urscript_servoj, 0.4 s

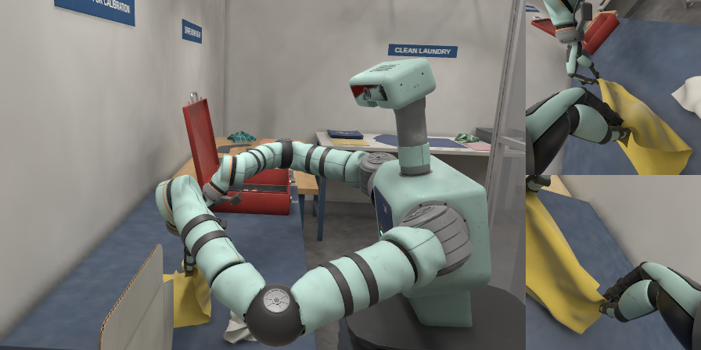R joints 91 58 -70 107 84 -81 84, 571 -104 90, 1 0 -100, 97 26 1, 0, tips 13 30 105, 18 42 105, 4 42 105. L joints 71 42 -32 91 120 -102 3, 540 82 107, 1 -1 -100, -12 99 -1, 0, tips 13 -31 105, 17 -44 106, 5 -40 106. Torso joints 188. Base. Camera 357 1011 528, 4 -97 -23, -100 -5 4
servoj([1.5931, 1.0139, -1.2287, 1.8758, 1.4636, -1.4090, 1.4626]) # right
rq_move(255) # right
set_thumb([0.013, 0.030, 0.105]) # right
set_index([0.018, 0.042, 0.105]) # right
set_middle([0.004, 0.042, 0.105]) # right
servoj([1.2453, 0.7365, -0.5644, 1.5959, 2.0966, -1.7731, 0.0470]) # left
rq_move(255) # left
set_thumb([0.013, -0.031, 0.105]) # left
set_index([0.017, -0.044, 0.106]) # left
set_middle([0.005, -0.040, 0.106]) # left
set_torso([0.188])
set_base([0.000, 0.000, 0.0000])

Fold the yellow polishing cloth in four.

servoj([1.6152, 1.0510, -1.2258, 1.9413, 1.5056, -1.4453, 1.5035]) # right
set_thumb([0.014, 0.042, 0.101]) # right
set_index([0.017, 0.034, 0.102]) # right
set_middle([0.004, 0.038, 0.103]) # right
servoj([1.2263, 0.7922, -0.5550, 1.7454, 2.0982, -1.7647, 0.1913]) # left
set_thumb([0.013, -0.047, 0.100]) # left
set_index([0.017, -0.035, 0.102]) # left
set_middle([0.004, -0.034, 0.103]) # left
set_torso([0.189])
